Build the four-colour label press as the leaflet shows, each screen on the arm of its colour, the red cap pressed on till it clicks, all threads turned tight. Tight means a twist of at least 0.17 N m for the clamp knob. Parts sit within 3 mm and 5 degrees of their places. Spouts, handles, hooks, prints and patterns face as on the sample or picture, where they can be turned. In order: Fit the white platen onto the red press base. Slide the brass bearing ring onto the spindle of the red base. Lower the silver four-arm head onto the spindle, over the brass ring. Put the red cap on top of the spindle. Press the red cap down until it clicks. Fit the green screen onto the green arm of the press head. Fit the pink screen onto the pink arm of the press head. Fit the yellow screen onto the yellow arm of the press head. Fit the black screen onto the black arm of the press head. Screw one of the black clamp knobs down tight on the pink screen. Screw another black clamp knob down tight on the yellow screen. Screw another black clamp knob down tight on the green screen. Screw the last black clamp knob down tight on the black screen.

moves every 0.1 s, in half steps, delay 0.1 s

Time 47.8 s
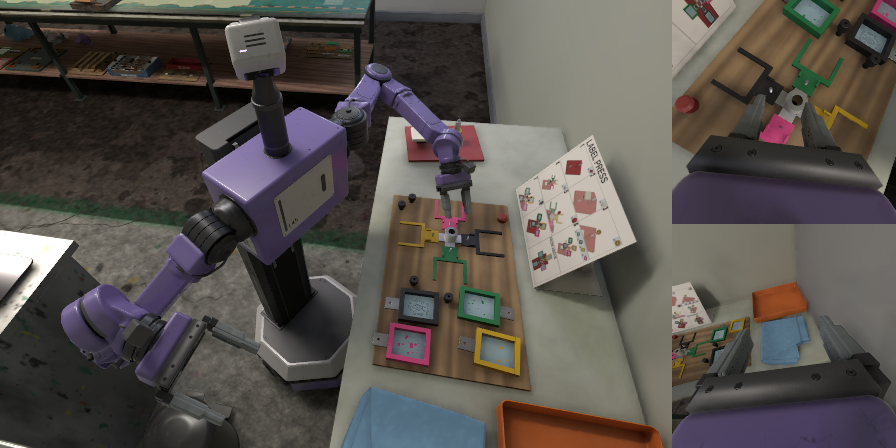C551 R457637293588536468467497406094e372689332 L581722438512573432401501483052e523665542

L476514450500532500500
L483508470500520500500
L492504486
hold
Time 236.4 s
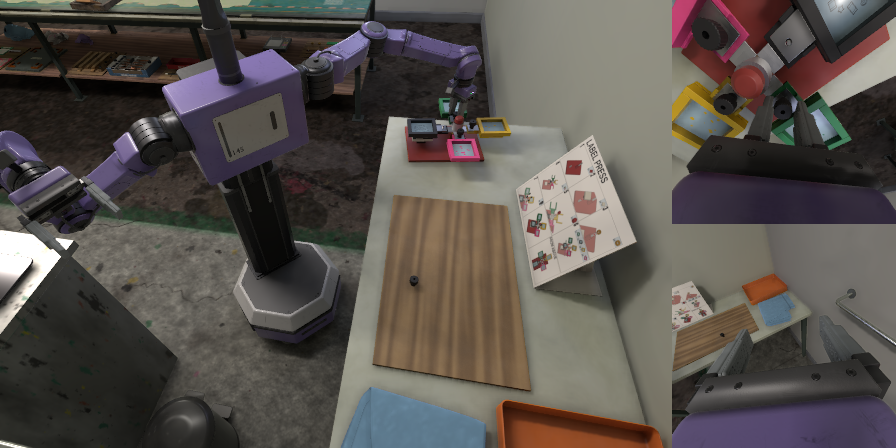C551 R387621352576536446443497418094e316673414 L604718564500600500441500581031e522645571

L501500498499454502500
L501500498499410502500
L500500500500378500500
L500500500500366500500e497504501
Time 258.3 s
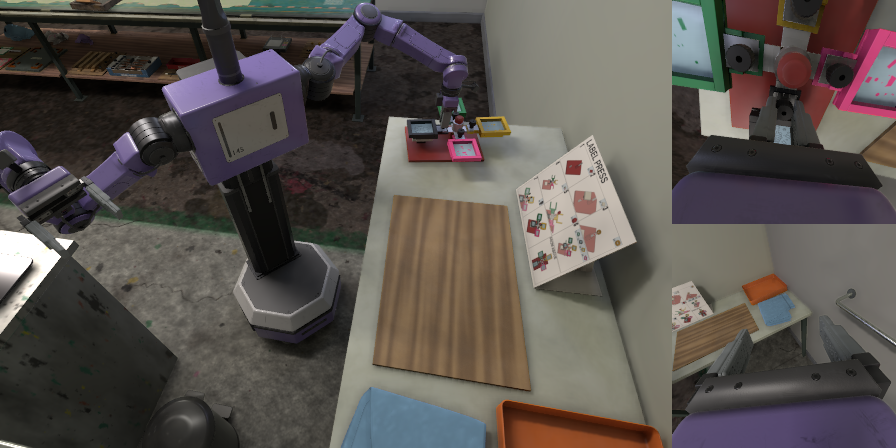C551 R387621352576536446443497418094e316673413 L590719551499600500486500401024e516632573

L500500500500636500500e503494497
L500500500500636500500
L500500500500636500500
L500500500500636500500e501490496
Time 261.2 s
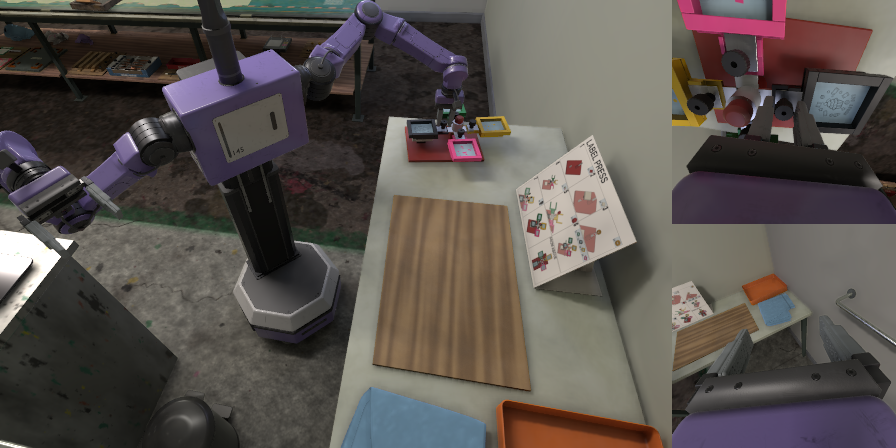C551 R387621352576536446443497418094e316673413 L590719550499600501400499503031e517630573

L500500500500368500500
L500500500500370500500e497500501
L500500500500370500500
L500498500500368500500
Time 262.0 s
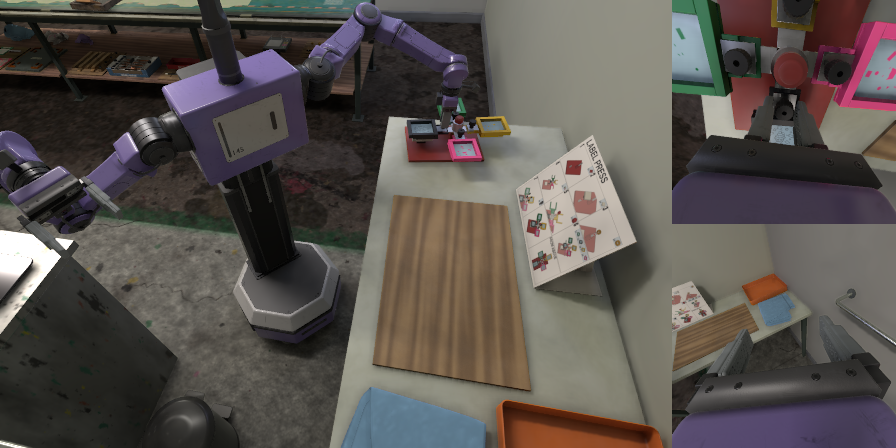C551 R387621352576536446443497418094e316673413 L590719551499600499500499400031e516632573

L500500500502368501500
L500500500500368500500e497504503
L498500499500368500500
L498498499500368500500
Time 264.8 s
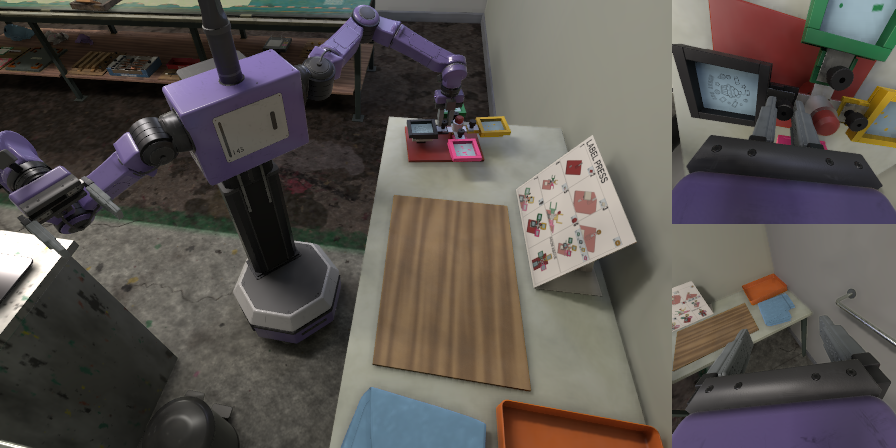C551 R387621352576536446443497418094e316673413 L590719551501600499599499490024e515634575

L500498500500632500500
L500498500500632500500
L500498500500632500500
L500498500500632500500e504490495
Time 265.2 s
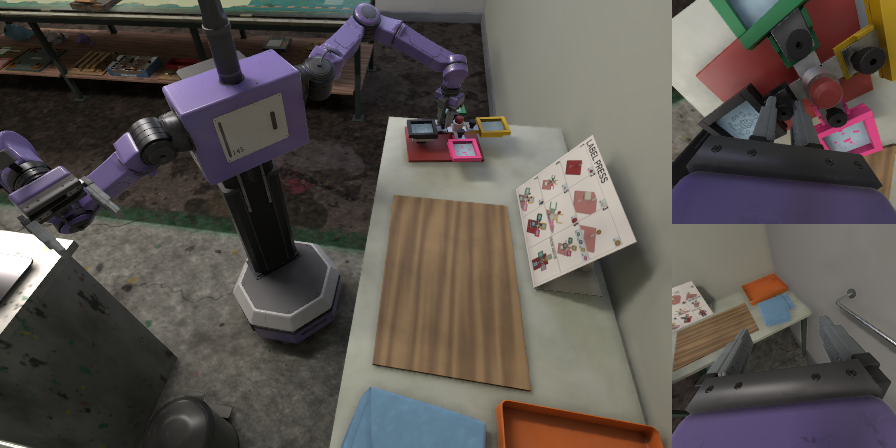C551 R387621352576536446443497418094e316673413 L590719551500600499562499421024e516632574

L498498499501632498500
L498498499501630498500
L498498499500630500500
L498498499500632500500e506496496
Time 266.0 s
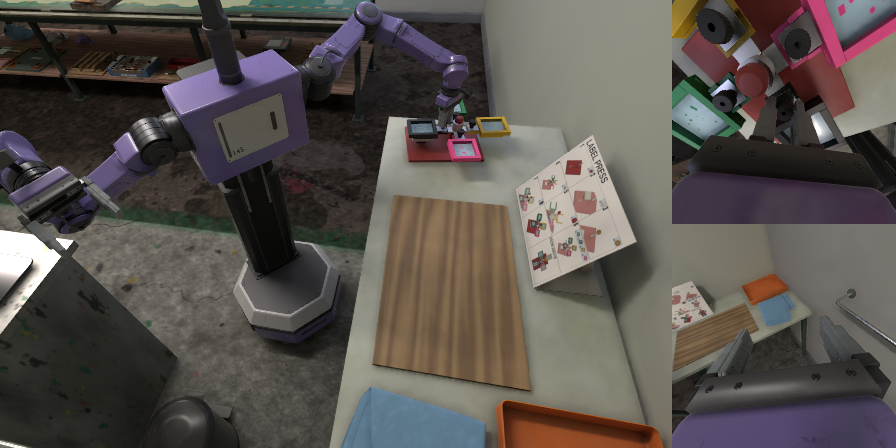C551 R387621352576536446443497418094e316673413 L590719551499600500420499440024e517631573

L500498500500632500500
L500498500500630500500e501490496
L500498500500632500500
L500498500500632500500
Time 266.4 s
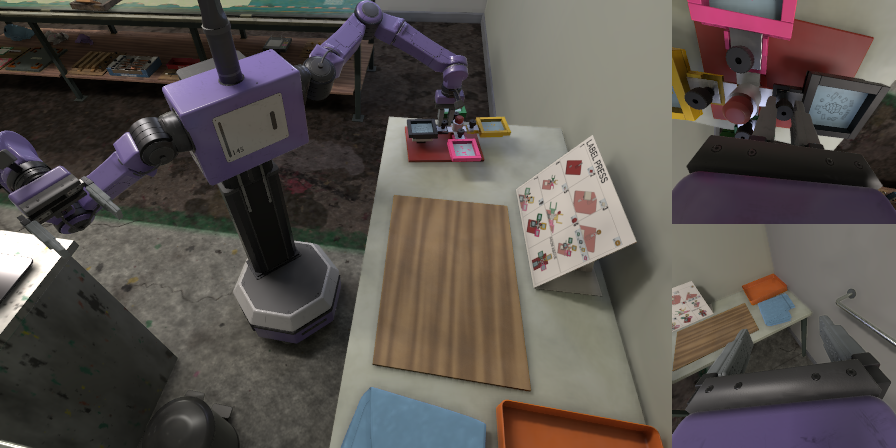C551 R387621352576536446443497418094e316673413 L590719551499600500401499516024e517630573

L500498500500632500500
L500498500500630500500
L500498500500624500500e498494499
L500498500500588500500
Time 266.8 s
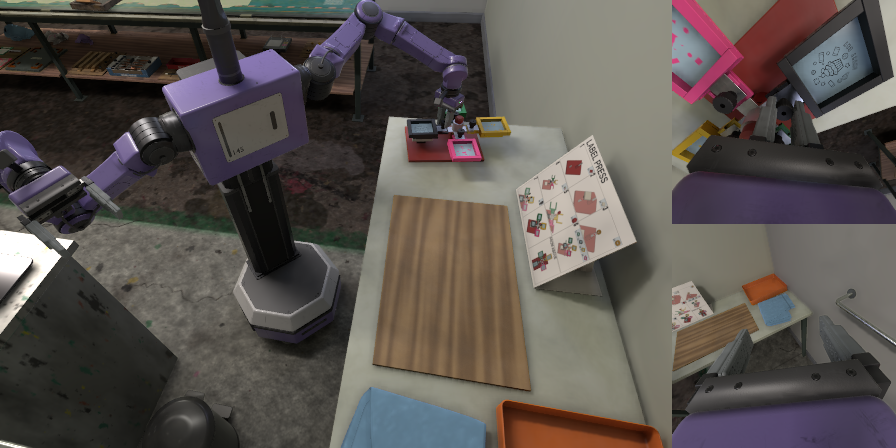C551 R387621352576536446443497418094e316673413 L590719551500600501442499582024e517629573

hold
L500498500
hold
hold
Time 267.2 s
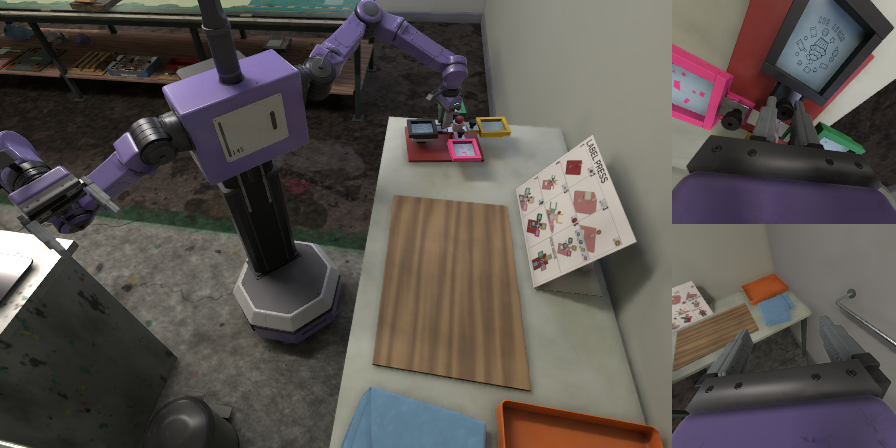C551 R387621352576536446443497418094e316673413 L590719551500600501468499595024e517629572

hold
hold
L500496500
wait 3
L498496499501500498510
L498496499501500498507
hold
hold
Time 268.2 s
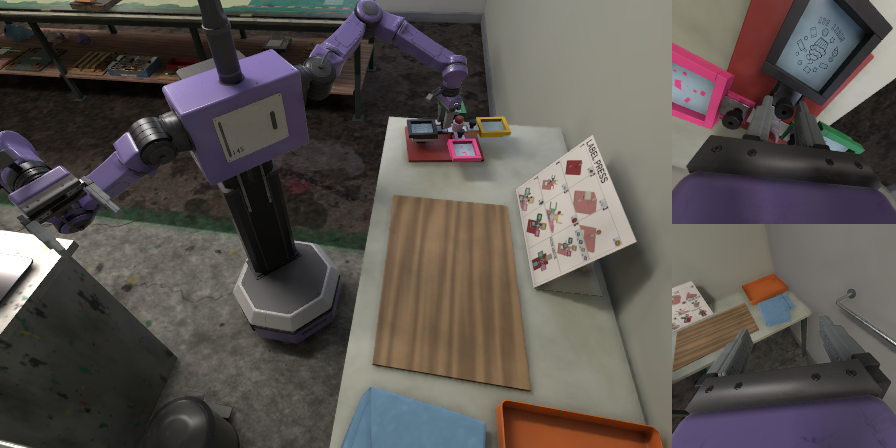C551 R387621352576536446443497418094e316673413 L590718551500600501468499595031e517628572

L500502500500478500500
L502502501500434500500
L500500500500396500500e503502499
L500500500500374500500
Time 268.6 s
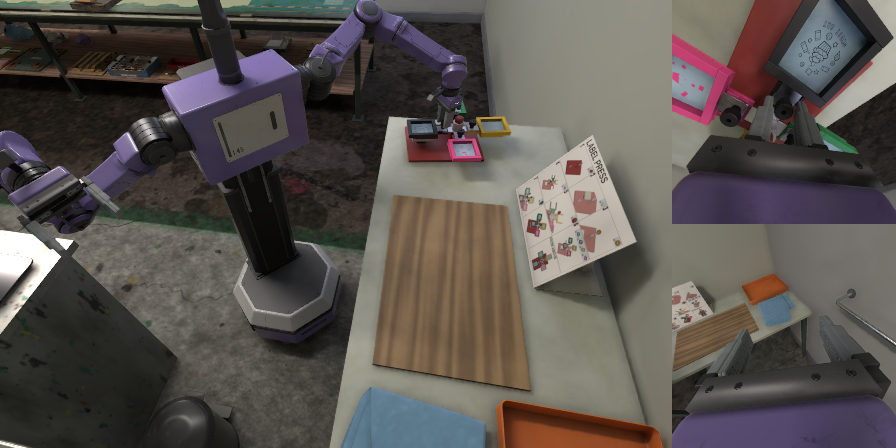C551 R387621352576536446443497418094e316673413 L590718551500600501455499589031e517629573

L500500500500370500500
L502500501500368500500e500502500
L502500501500368500500
L500500500500368500500
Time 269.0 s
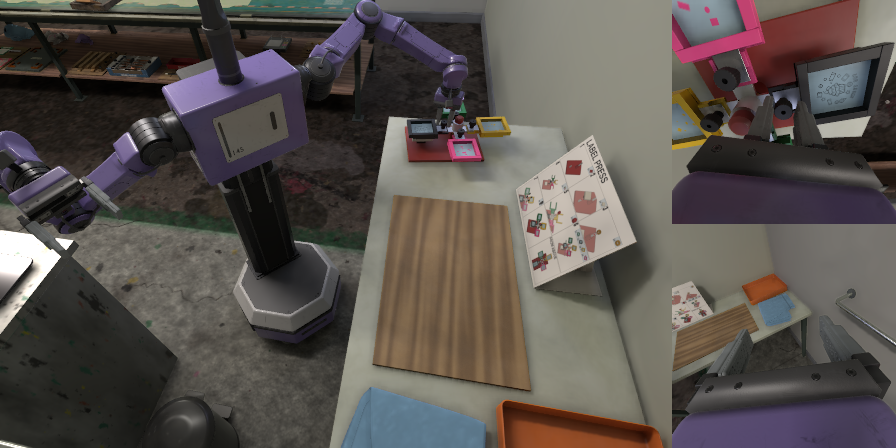C551 R387621352576536446443497418094e316673413 L590718551499600501406499533031e517630573

L500500500500368500500e497500501
L500500500500368500500
L500498500500368500500
L500500500500370500500
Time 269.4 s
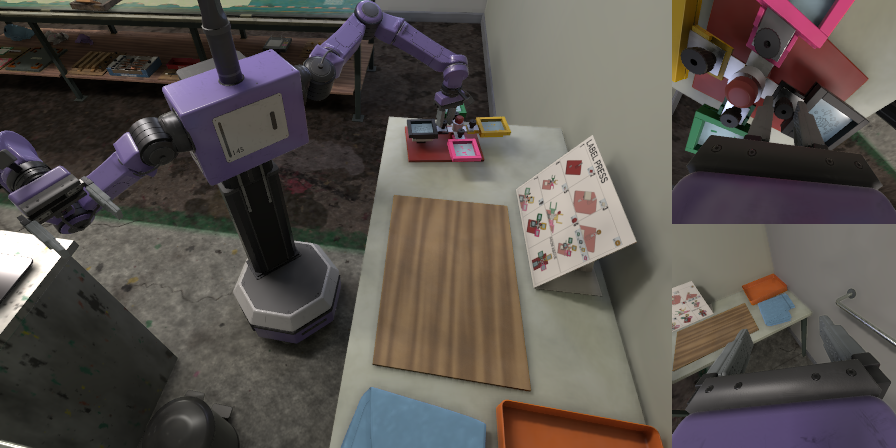C551 R387621352576536446443497418094e316673413 L590718551499600500411499455031e517630573

L499500502501370498500e497502503
L499500502500368500500
L500500500500368500500
L500500500500368500500
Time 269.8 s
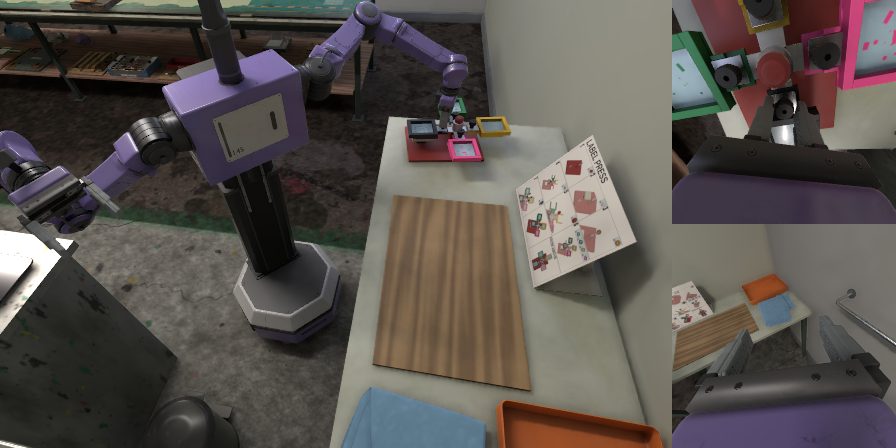C551 R387621352576536446443497418094e316673413 L590718551499600500470499405031e516631573

L500500500500370500500e497504503
L500500500500368500500
L500500500500368500500
L500500500500368500500
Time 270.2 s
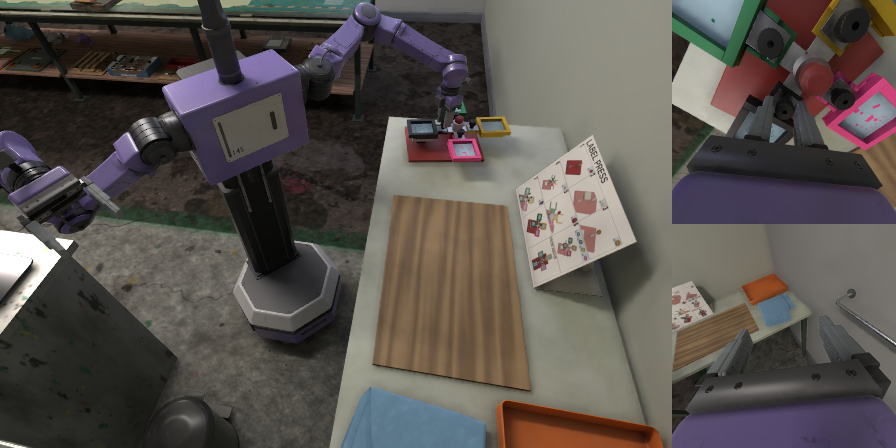C551 R387621352576536446443497418094e316673413 L590718551500600499547499412031e516632574

L497500501500368500500e497504503
L498500499500368500500
L498498499500368500500
L500498500500370500500e499506502
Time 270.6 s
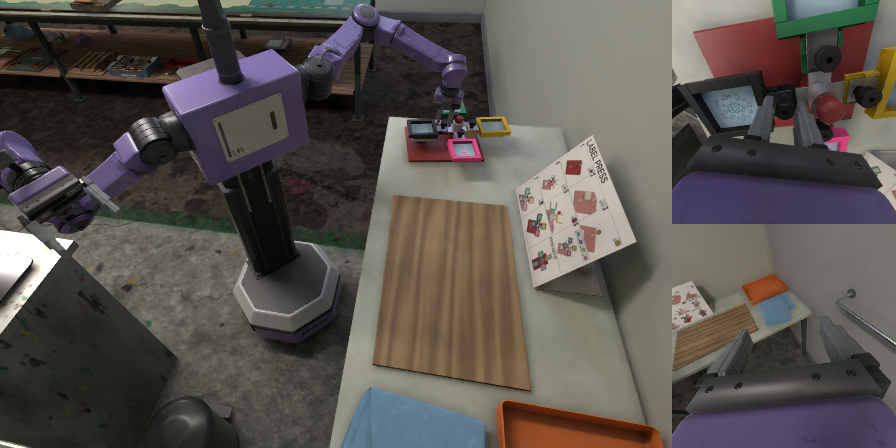C551 R387621352576536446443497418094e316673413 L590719551501600499596499473031e515633575

L500500500499370502500
L500500500499368502500
L500500500500368500500e502508501
L500500500500368500500
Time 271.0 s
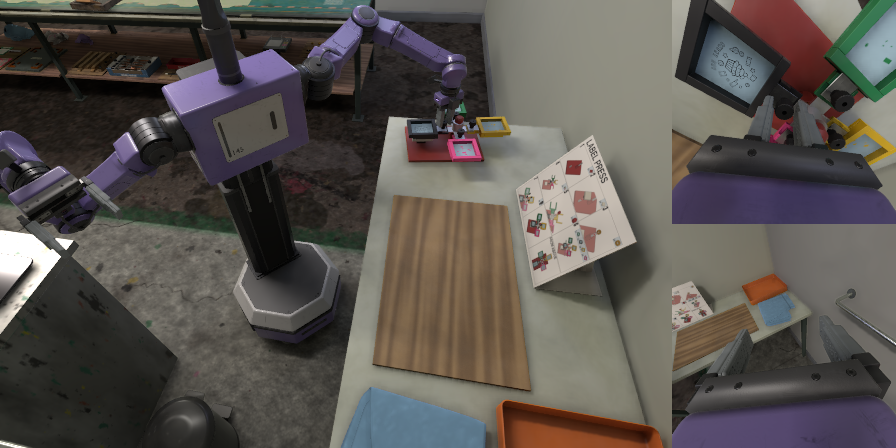C551 R387621352576536446443497418094e316673413 L590718551501600500587500550031e515634575

L500500500500392500500
L498500499500434500500
hold
hold
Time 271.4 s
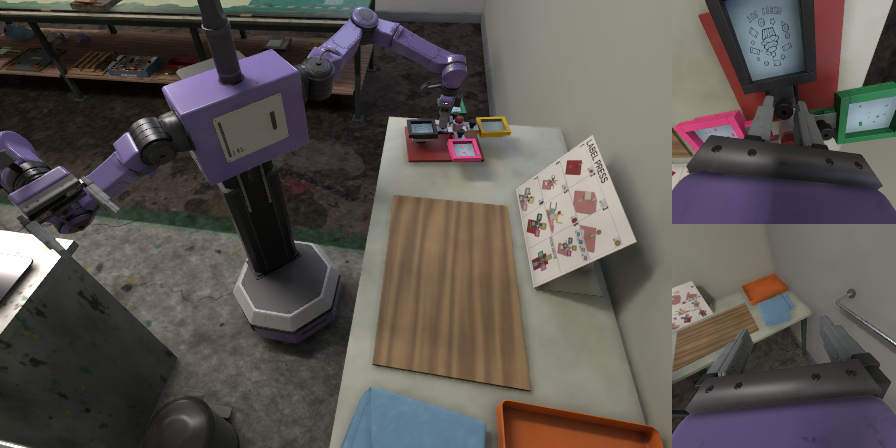C551 R387621352576536446443497418094e316673413 L590718551501600500537500593031e514636575

L500500500500500500489
hold
hold
hold
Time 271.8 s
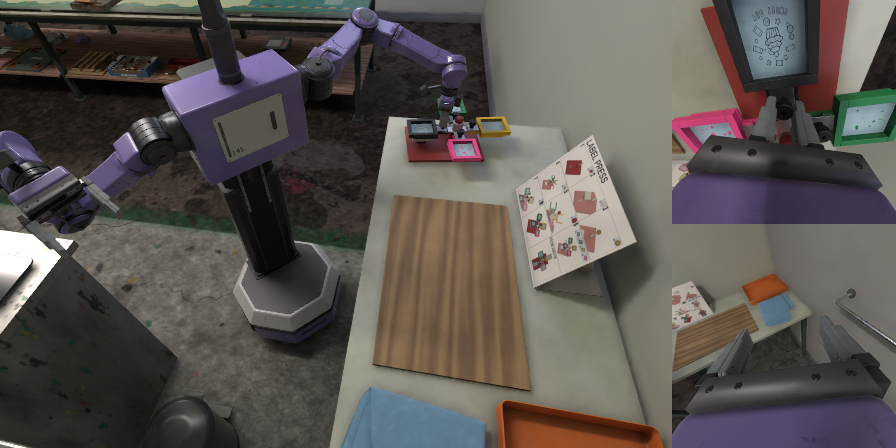C551 R387621352576536446443497418094e316673413 L590718551501600500535499594024e514636575

L500500500500524500494e503492497
L500500500500566500500
L500500500500606500500
L500500500500626500500
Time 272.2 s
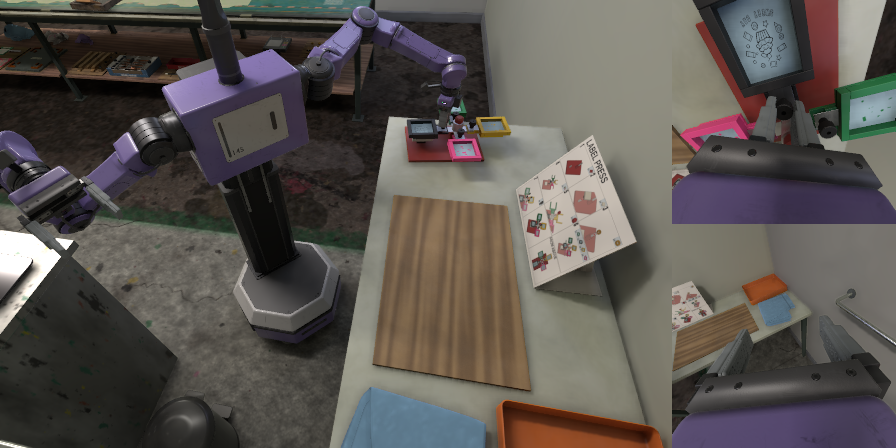C551 R387621352576536446443497418094e316673413 L590718551501600500555499584024e514635575

L500500500500630500500e503492497
L500500500500632500500
L500500500500632500500
L500500500500632500500e504488495
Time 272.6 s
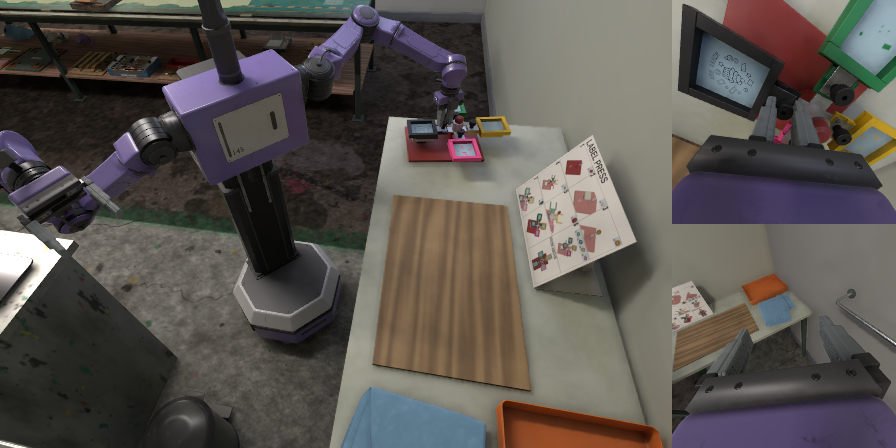C551 R387621352576536446443497418094e316673413 L590719551501600500598499520024e515634575

L500498500500632500500
L498498499500632500500
L498498499500632500500
L498498499500632500500
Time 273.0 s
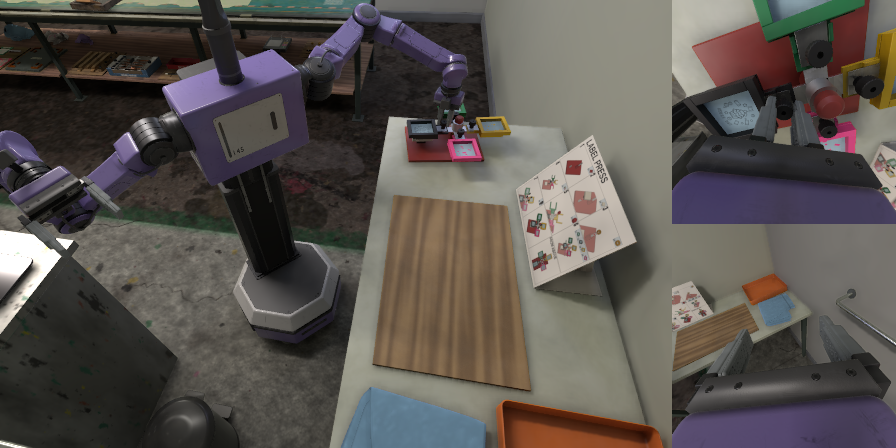C551 R387621352576536446443497418094e316673413 L590719551500600499582499443024e515632574

L498498499500630500500e506494496
L498498499500630500500
L498498499500632500500
L497498501500632500500e504490495
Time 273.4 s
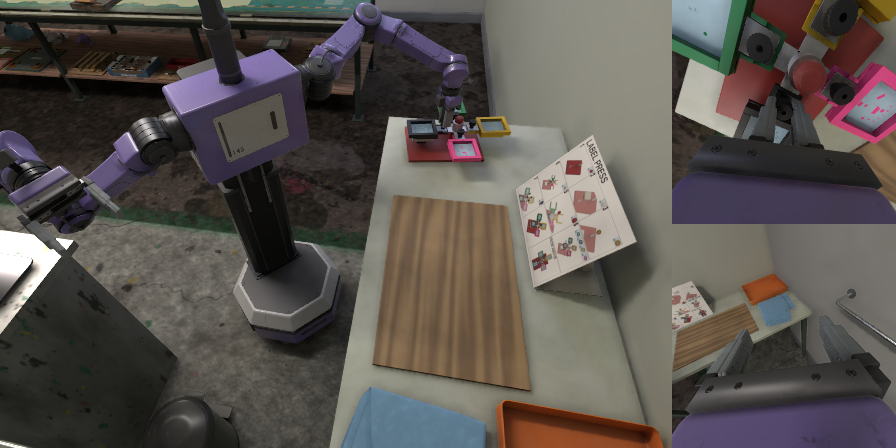C551 R387621352576536446443497418094e316673413 L590719551499600499517499401024e516632574

L497498501500632500500
L497498501500632500500
L496498499500632500500
L496498499500632500500e501494498
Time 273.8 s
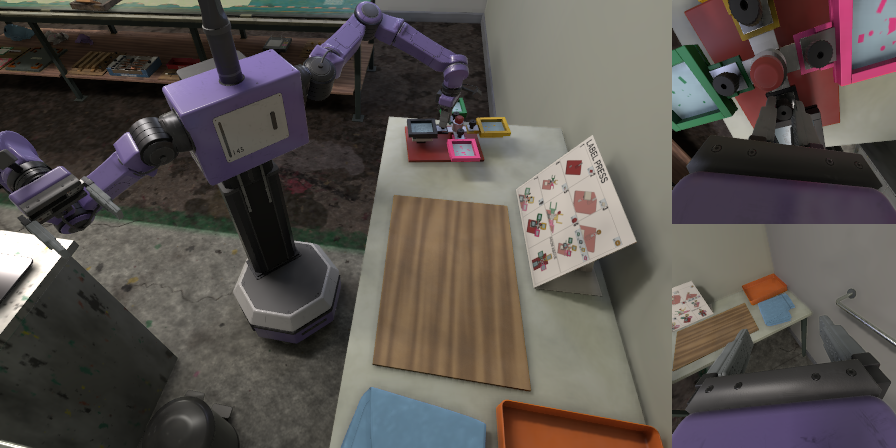C551 R387621352576536446443497418094e316673413 L590719551499600500441499419024e517631573

L497498501500632500500
L497498501500632500500
L497498501500630500500e501494498
L498498499500630500500
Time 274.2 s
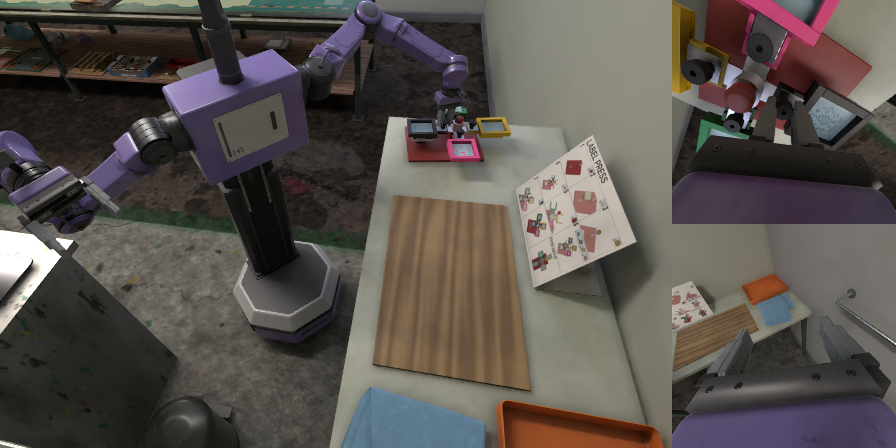C551 R387621352576536446443497418094e316673413 L590719551499600500401499486024e517630573

L498498499500632500500
L498498499500632500500e501494498
L500498500500632500500
L500498500500632500500
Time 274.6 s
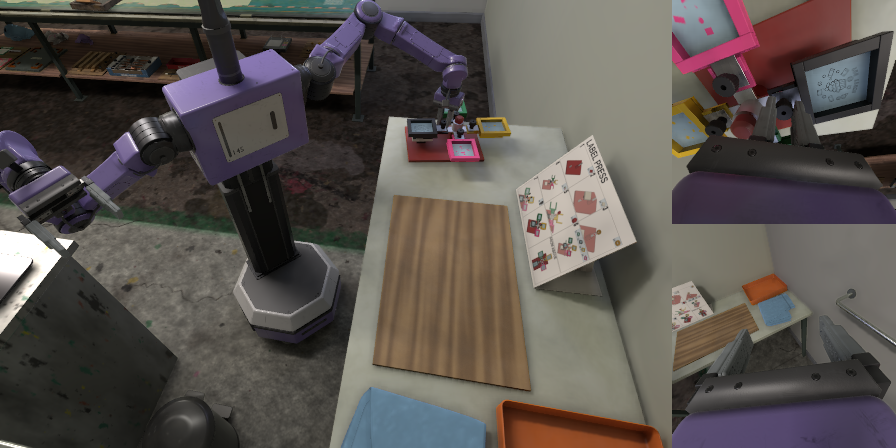C551 R387621352576536446443497418094e316673413 L590719551500600501421499561024e517629573

L500498500500608500500
L500498500500566500500
Le501494498
hold
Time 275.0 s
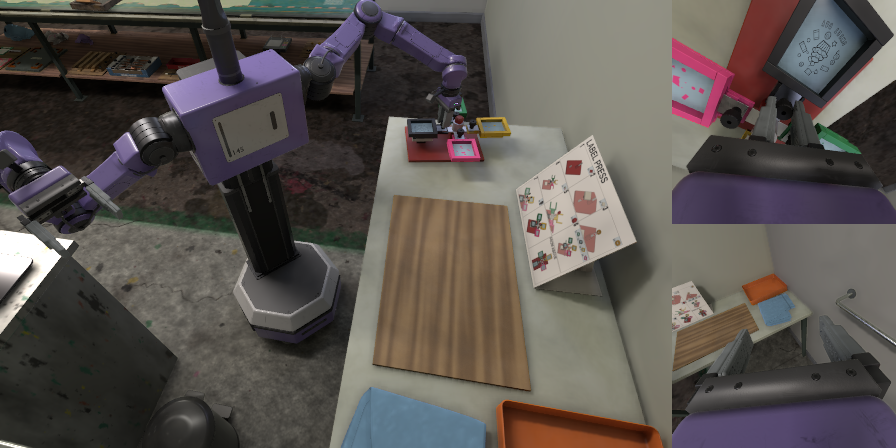C551 R387621352576536446443497418094e316673413 L590719551500600501467499595024e517629573

hold
hold
L500498500500500500510
L500498500500500500506
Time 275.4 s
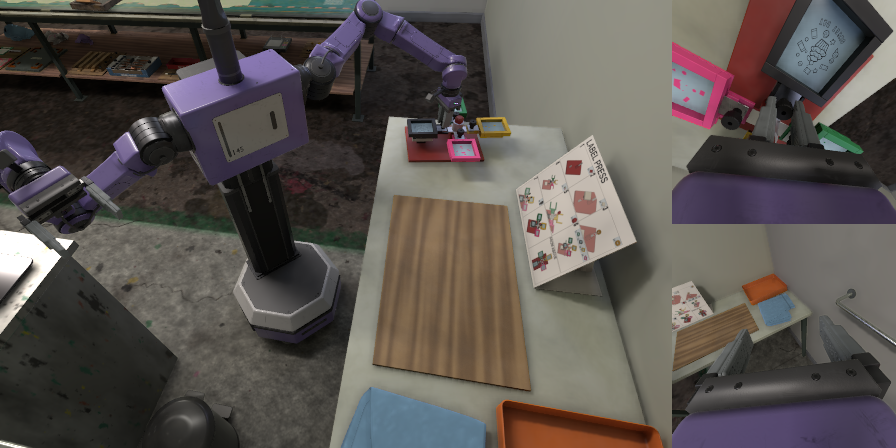C551 R387621352576536446443497418094e316673413 L590719551500600501468499595025e517628572

hold
hold
L500500500500476500500
L500500500500432500500
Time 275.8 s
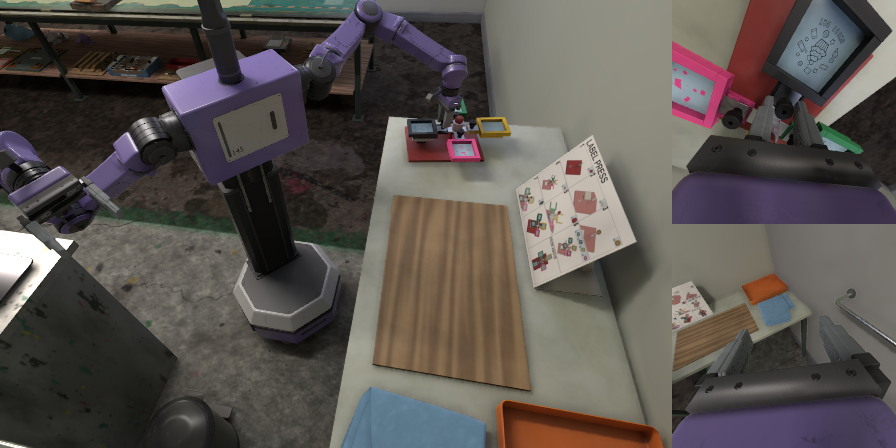C551 R387621352576536446443497418094e316673414 L590718551500600501468499595030e517628572

L500500500500394500500e500502500
L500500500500374500500
L500500500500370500500
L501500498500368500500e500502500
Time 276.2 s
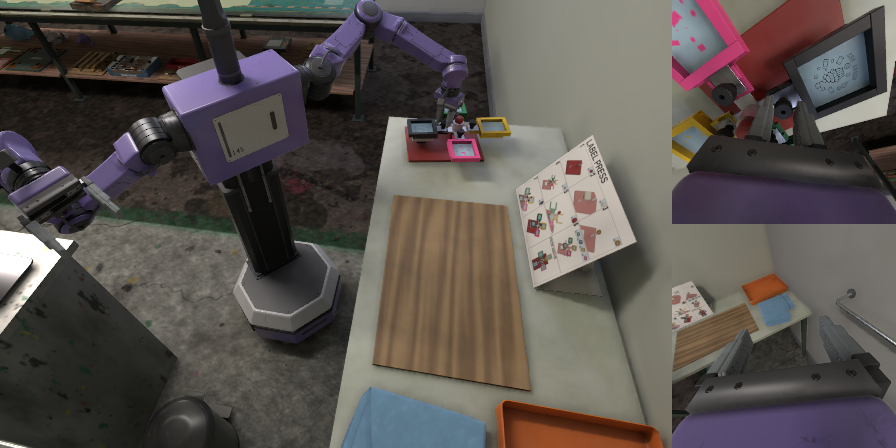C551 R387621352576536446443497418094e316673413 L590718551499600501419499559030e517629572

L502500501501368498500
L502500501501368498500
L500500500500368500500
L500500500500368500500e499504502
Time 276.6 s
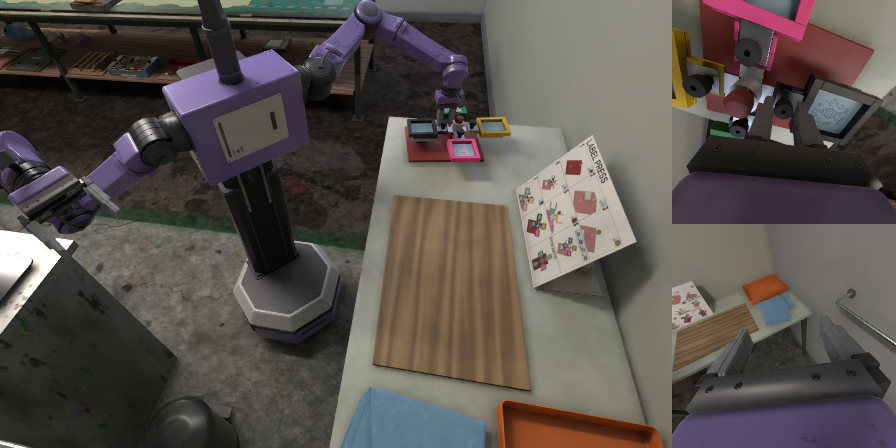C551 R387621352576536446443497418094e316673413 L590718551500600501401500483030e517630573

L500500500500368500500
L500500500500368500500
L500500500500368500500e497500501
L499500502500368500500
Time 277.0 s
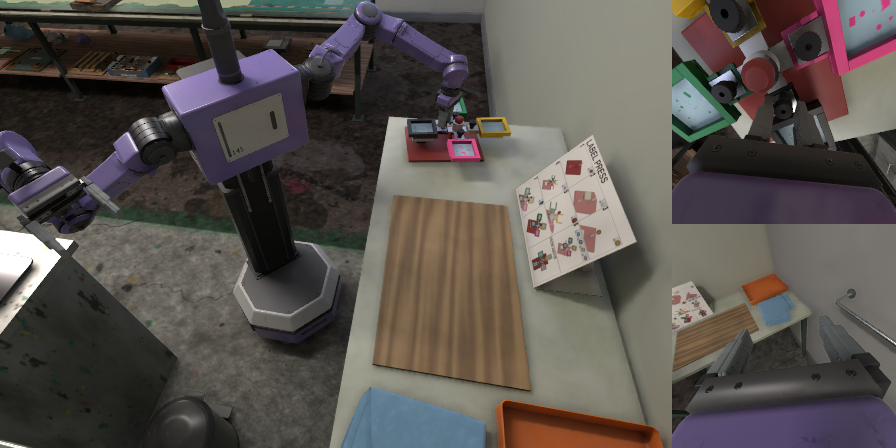C551 R387621352576536446443497418094e316673413 L590719551499600500444499417030e517631573

L499500502500370500500
L500500500500368500500
L500500500500368500500e497504503
L500500500500368500500
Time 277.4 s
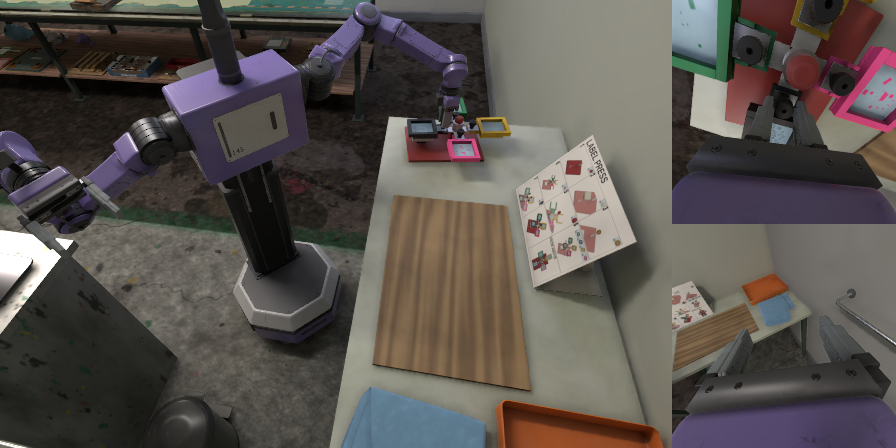C551 R387621352576536446443497418094e316673413 L590719551500600499520499402030e516632574

L500500500500368500500
L500500500500368500500e497504503
L497500501500368500500
L497500501500370500500
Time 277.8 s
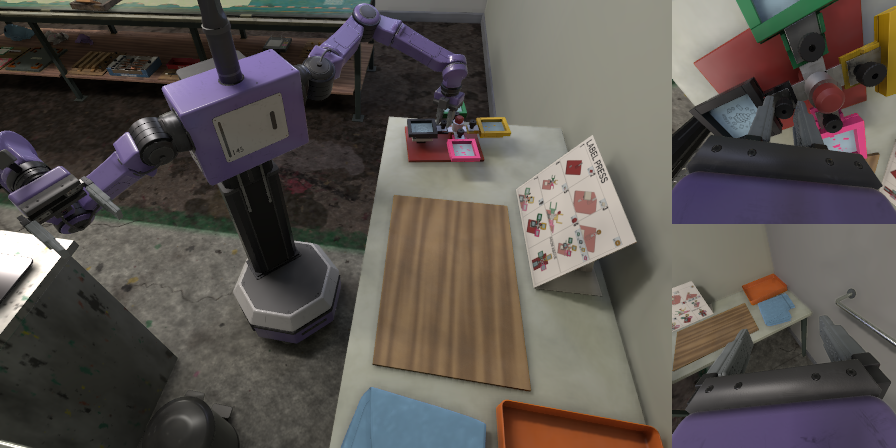C551 R387621352576536446443497418094e316673413 L590719551500600499584499446030e515632574

L500500500500370500500e497502501
L500500500500368500500
L500500500500368500500
L498500499500368500500
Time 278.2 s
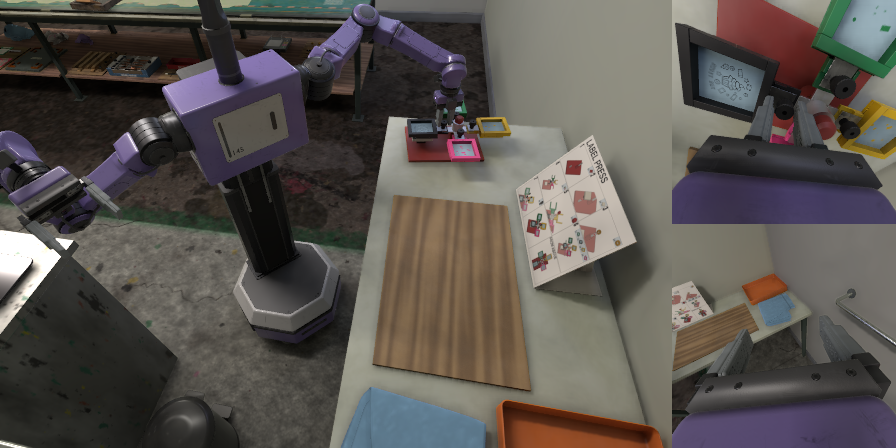C551 R387621352576536446443497418094e316673413 L590719551501600500597499523030e515633575

L498500499499368502500e499508502
L500500500499368502500
L500500500500392500500
L501502498500434500500
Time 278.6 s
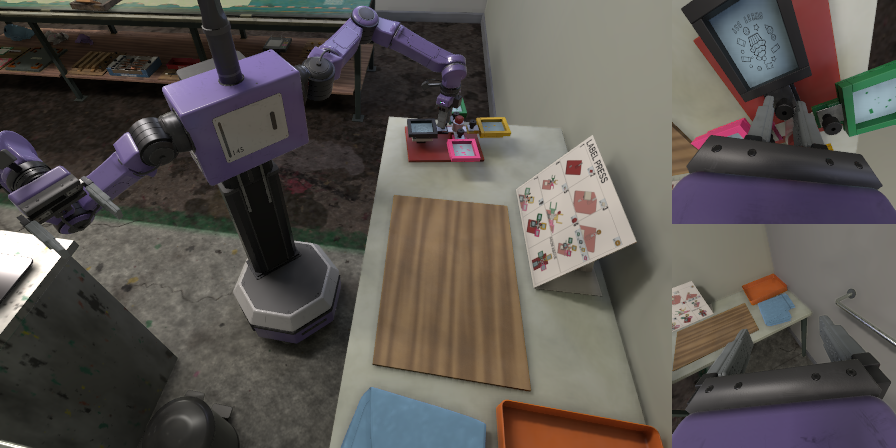C551 R387621352576536446443497418094e316673413 L590719551500600500552500586030e514635575

hold
L500500500
L500498500500500500490
hold
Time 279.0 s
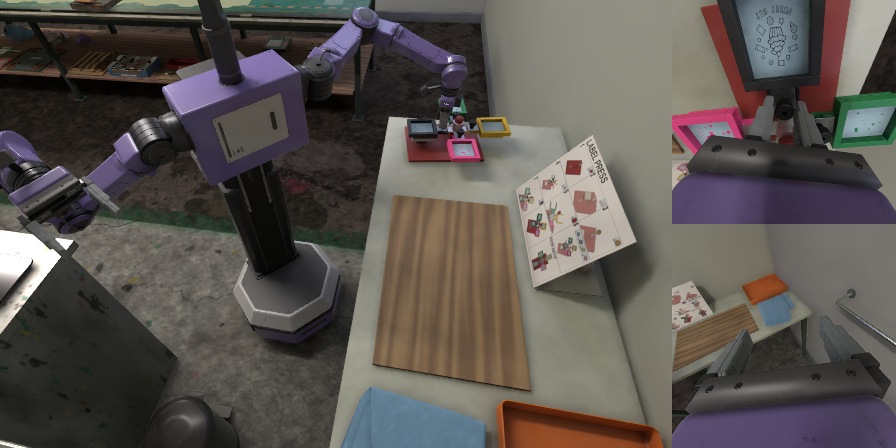C551 R387621352576536446443497418094e316673413 L590719551501600500534500594028e514636575

L500500500
hold
L500500500500524500494
L500500500500568500500e503490497
L500500500500608500500
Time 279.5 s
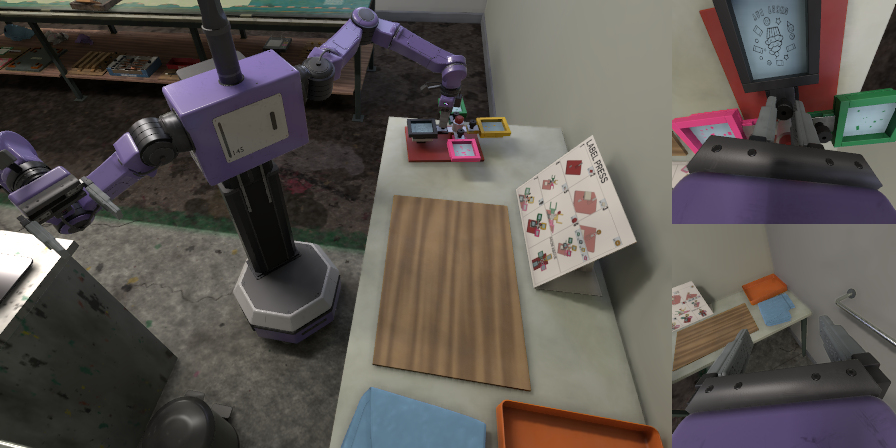C551 R387621352576536446443497418094e316673413 L590719551501600500541500591024e514636575

L501500498500628500500
L501500498500632500500
L499500497500634500500e504488495
L499500497500634500500
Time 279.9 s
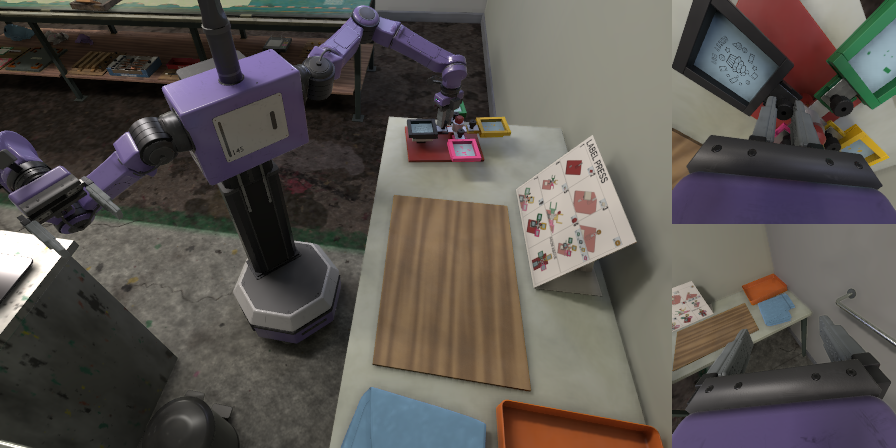C551 R387621352576536446443497418094e316673413 L590719551500600500592500538024e515634575

L499500497500634500500
L499498497500634500500
L499498497500634500500
L499498497500634500500e504490495
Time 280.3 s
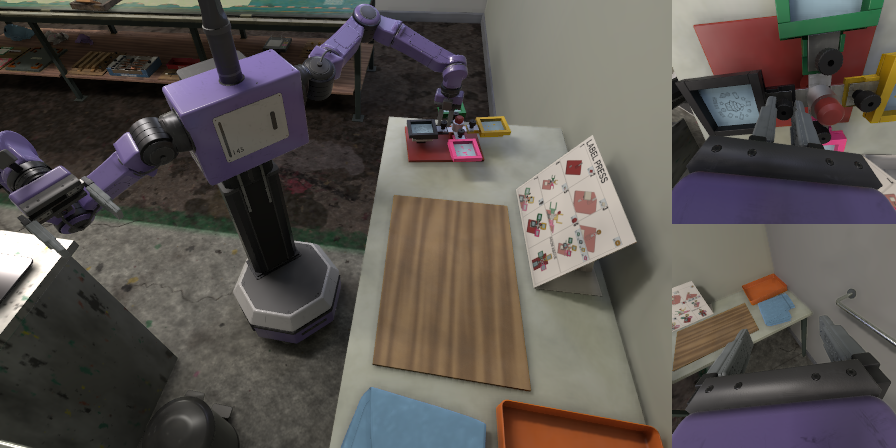C551 R387621352576536446443497418094e316673413 L590719551500600499591500459024e515633574

L499498497500634500500
L497498497500634500500
L497498497500634500500
L497498497500610500500e503494497
